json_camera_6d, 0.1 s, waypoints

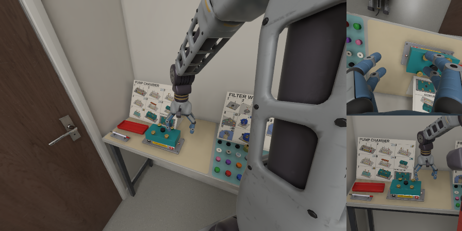R 35 58 571, 1 84 54, -99 -7 13, 89, tips 18 -55 147, 18 50 147, -18 50 147, -18 -50 147. Base. Head -18 33. Camera 541, 0 -84 -54
{"arm": {"position": [0.035, 0.058, 0.571], "rotation": [-0.149, 0.535, -0.831, -0.989, -0.073, 0.131], "gripper": 0.089, "thumb": [0.018, -0.055, 0.147], "index": [0.018, 0.050, 0.147], "middle": [-0.018, 0.050, 0.147], "ring": [-0.018, -0.050, 0.147]}, "base": [0.000, 0.000, 0.000], "head": [-0.319, 0.574]}

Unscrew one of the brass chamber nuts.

{"arm": {"position": [-0.016, 0.046, 0.595], "rotation": [-0.111, 0.544, -0.832, -0.994, -0.059, 0.093], "gripper": 0.067, "thumb": [0.018, -0.045, 0.147], "index": [0.018, 0.036, 0.147], "middle": [-0.018, 0.036, 0.147], "ring": [-0.018, -0.036, 0.147]}, "base": [0.000, 0.000, 0.000], "head": [-0.316, 0.574]}
